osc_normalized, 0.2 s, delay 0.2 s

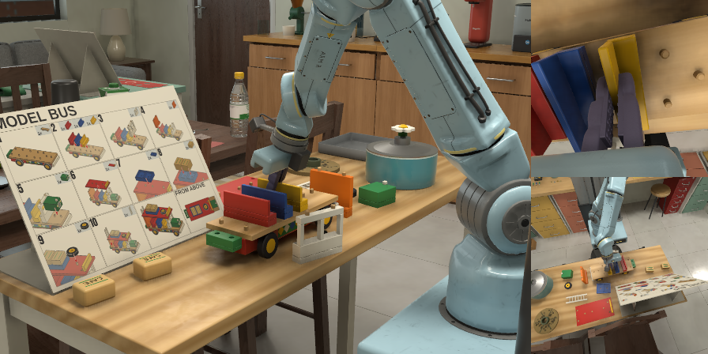R 495 0 98, 33 0 -94, 2 -100 1, 6. Camera -273 1010 485, 59 -76 -28, -79 -62 0

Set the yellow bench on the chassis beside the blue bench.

[0.000, -0.001, 0.000, 0.000, 0.000, 0.000, 0.56]
